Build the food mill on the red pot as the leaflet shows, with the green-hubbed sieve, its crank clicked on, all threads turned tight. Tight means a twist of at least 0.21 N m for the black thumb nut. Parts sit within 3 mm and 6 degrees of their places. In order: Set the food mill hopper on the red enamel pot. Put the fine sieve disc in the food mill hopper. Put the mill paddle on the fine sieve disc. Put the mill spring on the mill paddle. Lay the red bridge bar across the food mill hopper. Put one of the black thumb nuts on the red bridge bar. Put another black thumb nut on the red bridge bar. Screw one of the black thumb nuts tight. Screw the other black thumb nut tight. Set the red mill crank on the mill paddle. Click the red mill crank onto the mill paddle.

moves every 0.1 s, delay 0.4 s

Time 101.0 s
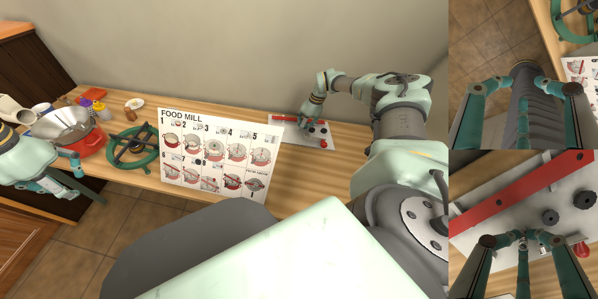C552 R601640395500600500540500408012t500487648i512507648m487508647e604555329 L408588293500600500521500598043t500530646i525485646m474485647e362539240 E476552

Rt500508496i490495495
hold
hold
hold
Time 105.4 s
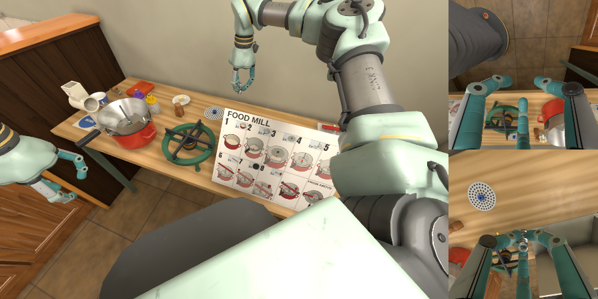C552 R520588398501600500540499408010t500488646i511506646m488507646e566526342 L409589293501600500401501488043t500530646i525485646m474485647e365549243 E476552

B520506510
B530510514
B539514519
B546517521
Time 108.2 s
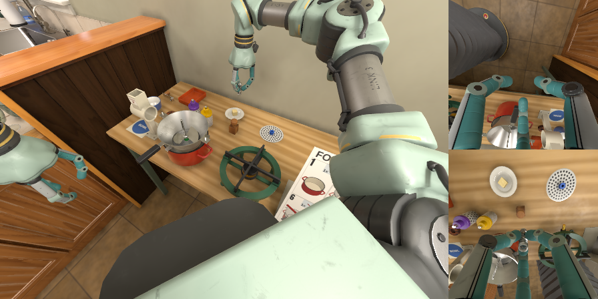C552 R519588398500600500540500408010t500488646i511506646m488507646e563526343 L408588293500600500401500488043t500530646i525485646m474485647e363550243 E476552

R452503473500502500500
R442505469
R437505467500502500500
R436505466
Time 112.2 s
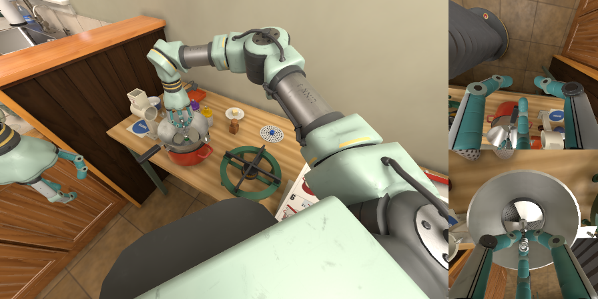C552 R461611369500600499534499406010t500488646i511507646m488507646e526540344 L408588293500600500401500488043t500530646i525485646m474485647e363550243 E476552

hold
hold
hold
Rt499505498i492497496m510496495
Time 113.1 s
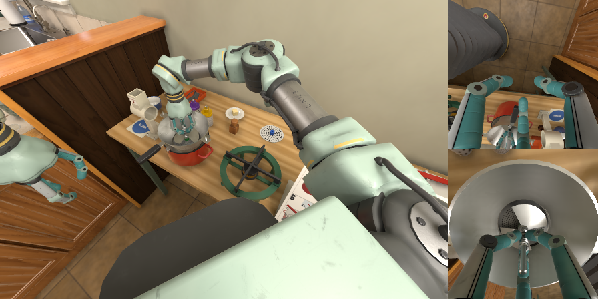C552 R461618369500600500534500406010t500488646i511507647m488507646e526544344 L408588293500600500401500488043t500530646i525485646m474485647e363550243 E476552

Rt500493500i506504500m495503500
Ri505503500
hold
Rt500498500
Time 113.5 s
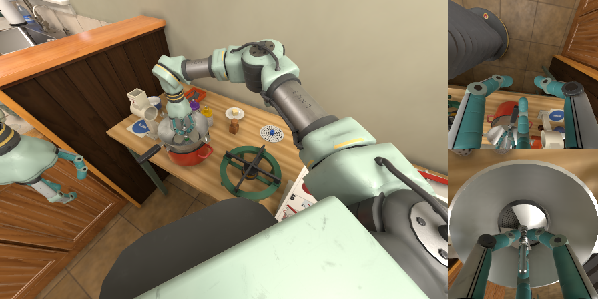C552 R461618369500600500534500406017t500484647i514508647m485509647e526544344 L408588293500600500401500488043t500530646i525485646m474485647e363550243 E476552

hold
hold
R502487499
R503473499
R510454500500502500500
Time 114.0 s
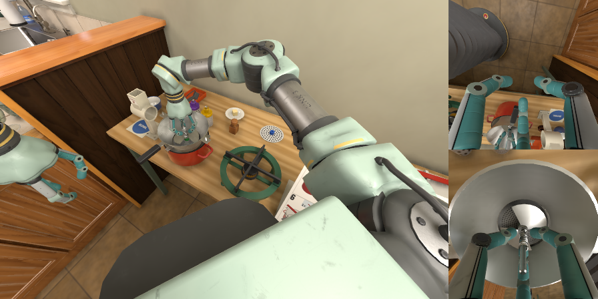C552 R461618369500600500534500406028t500478647i519511647m481511647e526544344 L408588293500600500401500488043t500530646i525485646m474485647e363550243 E476552

R520443502500504500500t500496500i504502500m497502500
R537445504500509500500t500488500i511506500m489506500
R553454506500512500500t500487500i512506500m488506500
R566471507499515500500i509505500m491505500
R574485508499517500500
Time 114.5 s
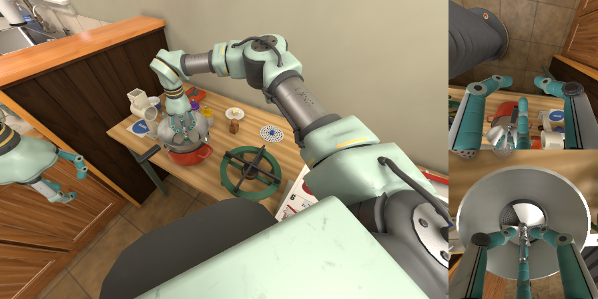C552 R462610369500600500533500406028t500478647i519511647m481511647e529537344 L408589293500600500401500488043t500530646i525485646m474485647e363550243 E476552

R577495509499517500500
R578500509500518500500
R578502509500518500500
R578503508500518500500
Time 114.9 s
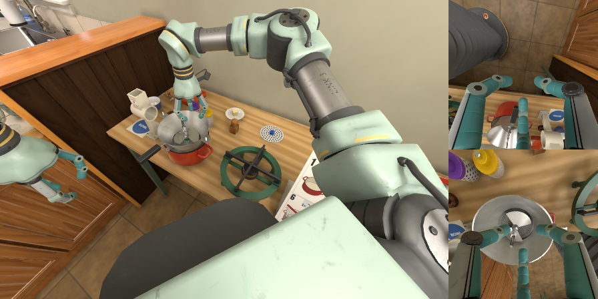C552 R477597371500600500521500402054t500465647i530517647m470517647e546529345 L408588293500600500401500488043t500530646i525485646m474485647e363550243 E476552

R578503508500518500500
R578503508500518500500
R578503509500518499500
R578503509500518499500
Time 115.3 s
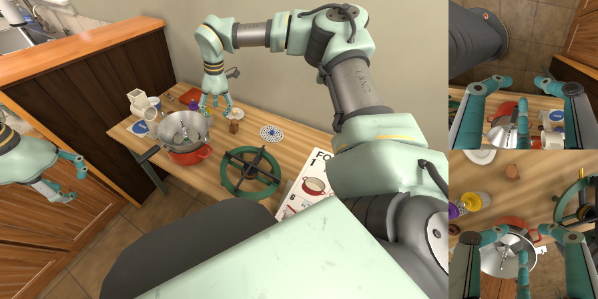C552 R501597374500600500502500400056t500464647i531518647m469518647e567529343 L408588293500600500401500488043t500530646i525485646m474485647e363550243 E476552

R578503509500517499500
R578503509500517500500
R578503509500517500500
R577503508500518500500
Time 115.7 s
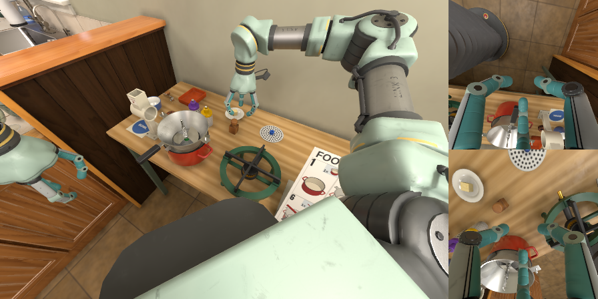C552 R524598377500600500483500401056t500464647i531518647m469518647e586531338 L408588293500600500401500488043t500530646i525485646m474485647e363550243 E476552

R576503508500518500500
R572502508500517499500
R562501506500514499500
R548501505500511499500
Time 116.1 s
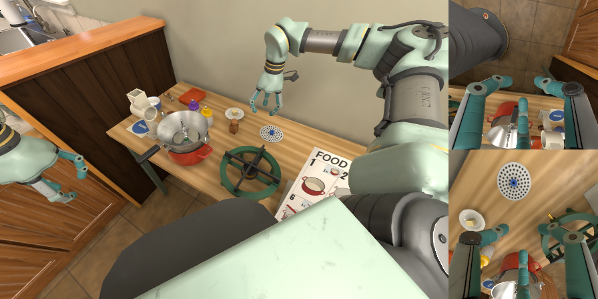C552 R548599380500600500466500406056t500464647i531518647m469518647e601535330 L408588293500600500401500488043t500530646i525485646m474485647e363550243 E476552

R530500502
R515499501500504500500
R506499499
hold
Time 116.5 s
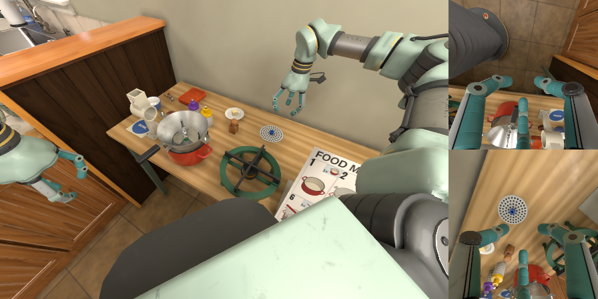C552 R569600382500600500450500414056t500464647i531518647m469518647e610538323 L408588293500600500401500488043t500530646i525485646m474485647e362550243 E476552

hold
hold
hold
hold
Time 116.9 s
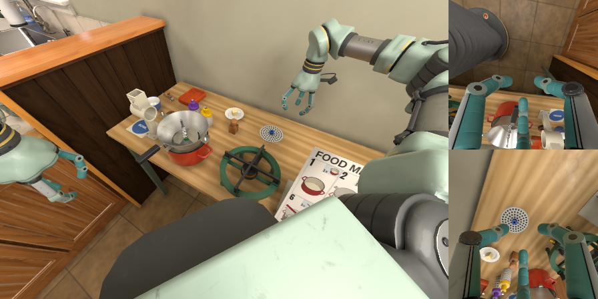C552 R575601383500600500446500416056t500464647i531518647m469518647e611538322 L408588293500600500401500488043t500530646i525485646m474485647e363550243 E476552

R498498498
R497497498
hold
hold
R499498499
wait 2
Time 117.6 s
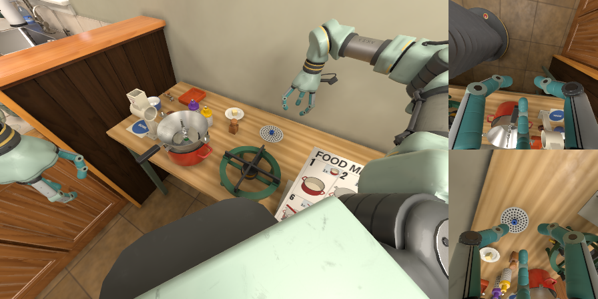C552 R575601383500600500446500416056t500464647i531518647m469518647e611538322 L408588293500600500401500488043t500530646i525485646m474485647e363550243 E476552

B498499500
B491495500
B480489500
B469482500
B459476500
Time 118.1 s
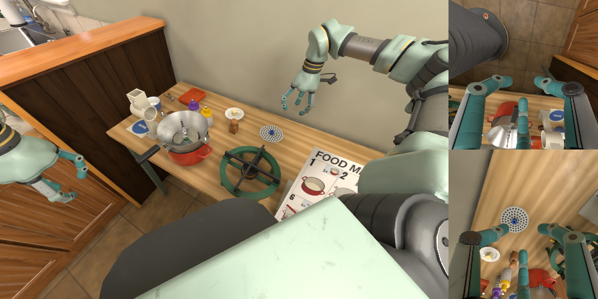C552 R575601383500600500446500416056t500464647i531518647m469518647e611538322 L408588293500600500401500488043t500530646i525485646m474485647e363550243 E476552

B450471501
B444468501
B441466501
B441466500
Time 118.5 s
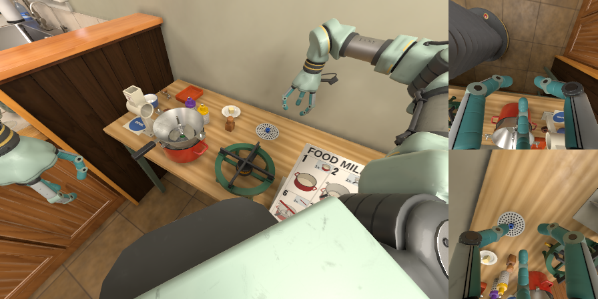C552 R576600382500600500446500416056t500464647i531518647m469518647e614538320 L409589292500600500401500488043t500530646i525485646m474485647e364549242 E476552

B442467500
B446469500
B452472501
B460477501
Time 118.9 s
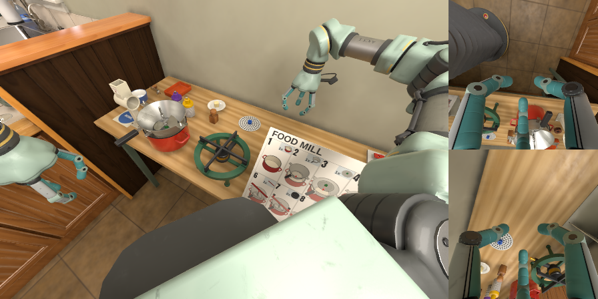C552 R575601383500600500446500416056t500464647i531518647m469518647e611538322 L408588293500600500401500488043t500530646i525485646m474485647e362550244 E476552

B470483500
B481489500
B492495500
B493495500
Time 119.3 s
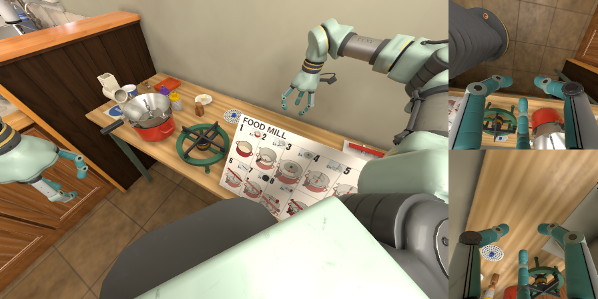C552 R574601383499600500446500416056t500464647i531518647m469518647e609538323 L407588294499600500401499488043t500530646i525485646m474485647e361550244 E476552

B486489500
B474480500
B464473500
B456467499
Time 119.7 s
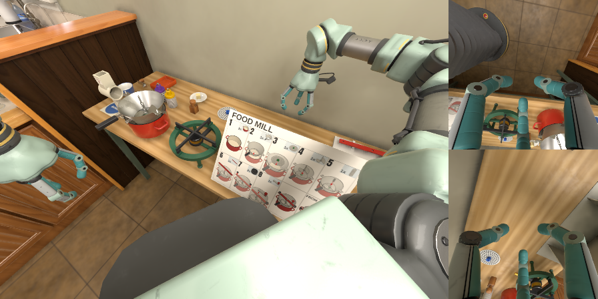C552 R574601384500600500446500416056t500464647i531518647m469518647e610538323 L407589294500600500401500488043t500530646i525485646m474485647e362550243 E476552

B450463499
B446460500
B445459500
B446459500
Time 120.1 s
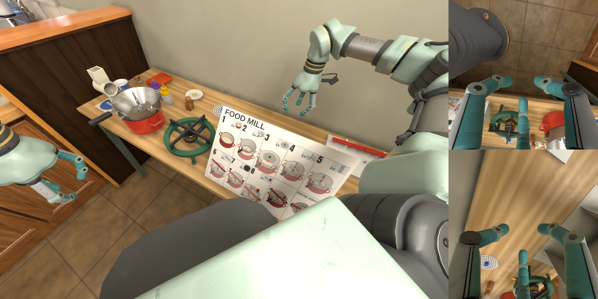C552 R576600382500600500446500416056t500464647i531518647m469518647e614538320 L409588292500600500401500488043t500530646i525485646m474485647e364549242 E476552

B450462499
B455466500
B461471500
B470477500
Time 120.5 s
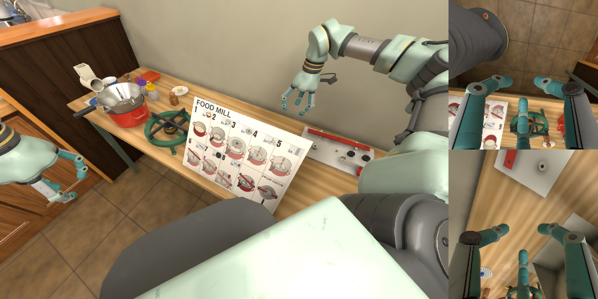C552 R575601383500600500446500416056t500464647i531518647m469518647e611538322 L408588293500600500401500488043t500530646i525485646m474485647e362550244 E476552

B480485499
B491493500
hold
hold
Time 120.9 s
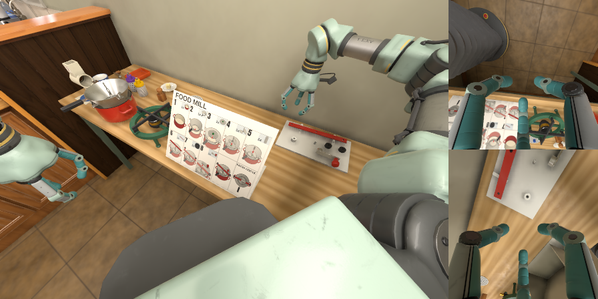C552 R574601383499600500446500416056t500464647i531518647m469518647e609538323 L407588294499600500401499488043t500530646i525485646m474485647e361550244 E476552

hold
hold
hold
hold
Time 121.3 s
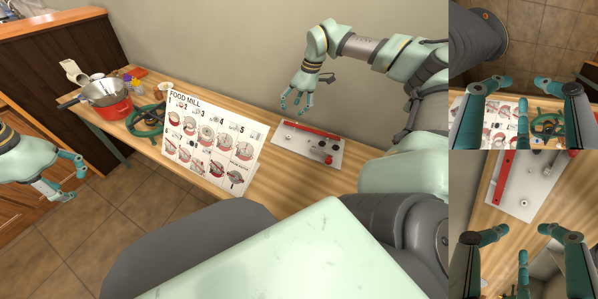C552 R574601383500600500446500416056t500464647i531518647m469518647e610538323 L407589294500600499401500488043t500530646i525485646m474485647e362550243 E476552

hold
hold
hold
hold
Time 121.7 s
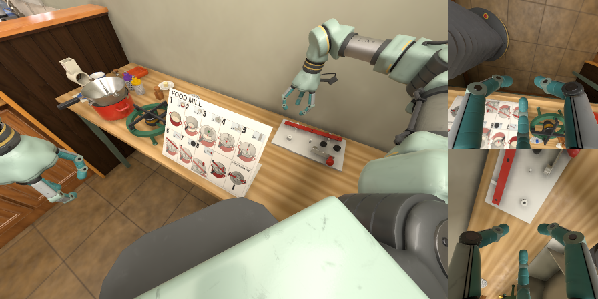C552 R575601383500600500446500416056t500464647i531518647m469518647e611538322 L408588293500600500401499488043t500530646i525485646m474485647e362550243 E476552

hold
hold
hold
R507505500
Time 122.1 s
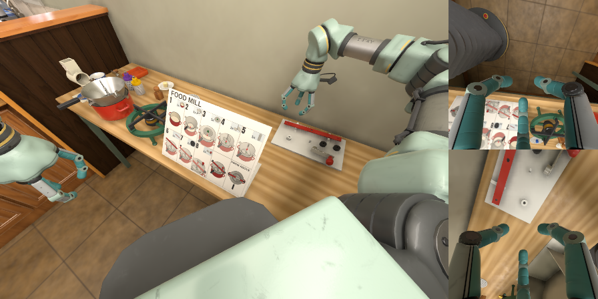C552 R575601383500600500446500416056t500464647i531518647m469518647e611538322 L408589293500600500401500488043t500530646i525485646m474485647e363550243 E476552

R516512502500499500500
R529522504500498500500
R539530505500497500500
R547536507500497500500
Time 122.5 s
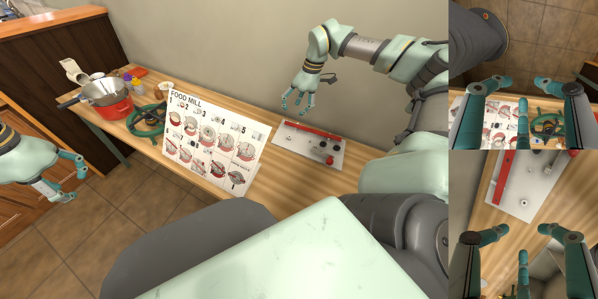C552 R575601383500600500446500416056t500464647i531518647m469518647e611538322 L408588293500600500401500488043t500530646i525485646m474485647e363550243 E476552

R551539507500497500500
R552540508501496500500
R552541508
R551540507501496499500
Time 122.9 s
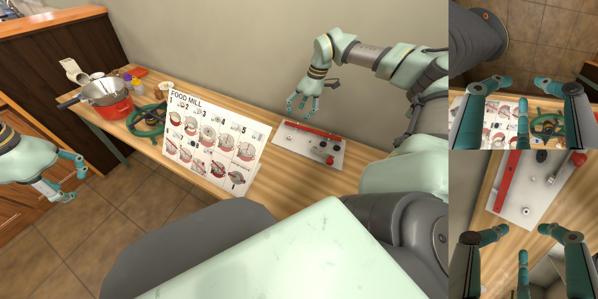C552 R585609385500600499448499415056t500464647i531518647m469518647e613542320 L408588293500600500401500488043t500530646i525485646m474485647e363550243 E476552

R548537507
R540530506501497499500
R531523504
R519513502
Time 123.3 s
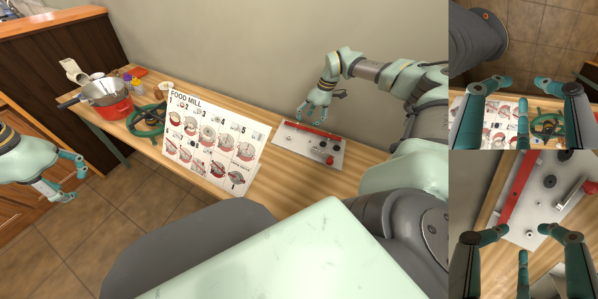C552 R601622387499600500451499413056t500464647i531518647m469518647e614548320 L408588293500600500401500488043t500530646i525485646m474485647e362550243 E476552

hold
hold
hold
hold
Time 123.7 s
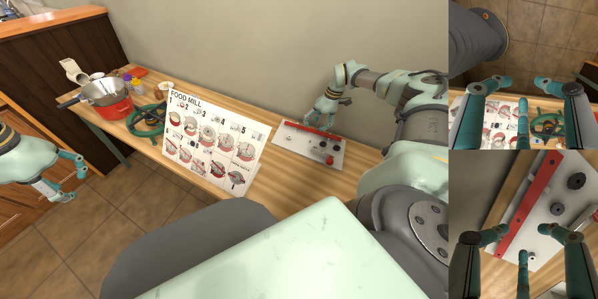C552 R612631389500600500453500412056t500464647i531518647m469518647e613552321 L407588293500600500401500488043t500530646i525485646m474485647e362550243 E476552

R499506499500499500500
R498514500
R498523500
R498527500t500501500i499499500m501500500
R499525499t500505499i494497499m506497499
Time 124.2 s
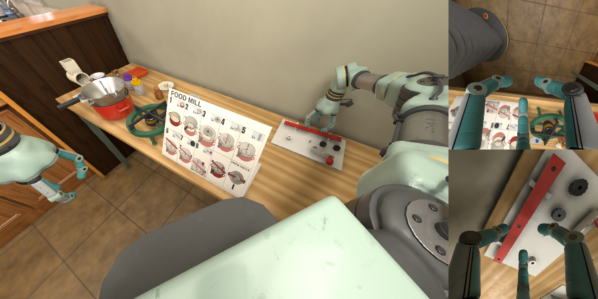C552 R613632389500600500453500412056t500464647i531518647m469518647e613552321 L407588293500600500401500488043t500530646i525485646m474485647e362550243 E476552

R499520499500500500500t500502500i498499500m502499500
R499512498t500505498i493496498m506496498
Rt500499500i501501500m499500500
hold
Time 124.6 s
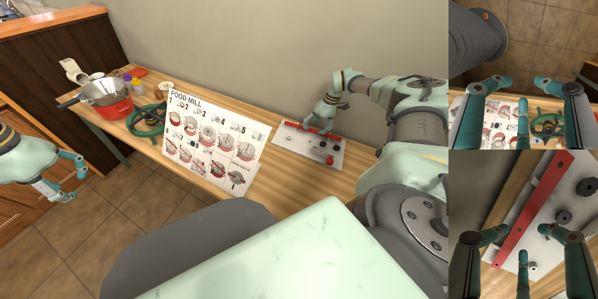C552 R613639390500600500454500411055t500465647i531518647m469518647e610556323 L408588293500600500401500488043t500530646i525485646m474485647e362550243 E476552

Rt500502501i498499501m502499501
hold
Rt500504500
Rt500505500i496497500m504498500
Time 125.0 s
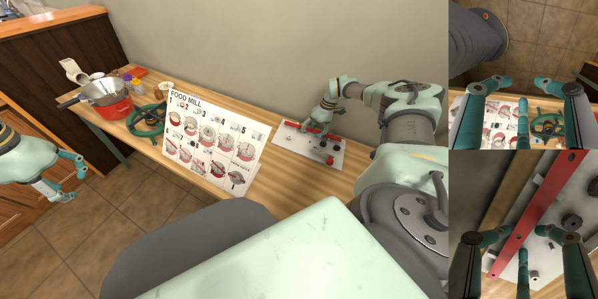C552 R613643390500600500454500411047t500468646i527516646m473515646e609558324 L408588293500600500401500488043t500530646i525485646m474485647e362550243 E476552

Rt500505500i496497500m504498500
Rt500505500i496497500m504498500
Rt500499500i495497500m504497500
Rt500499500i500499500m504497500
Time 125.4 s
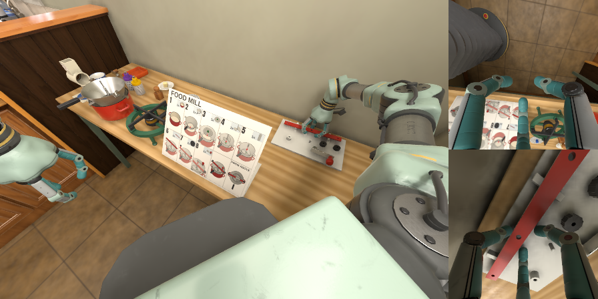C552 R613644390500600500454500411042t500471647i525515647m475514647e609558324 L408588293500600500401500488043t500530646i525485646m474485647e362550243 E476552

Rm505497500
Rm505497500
Rm505496500
Rm505496499
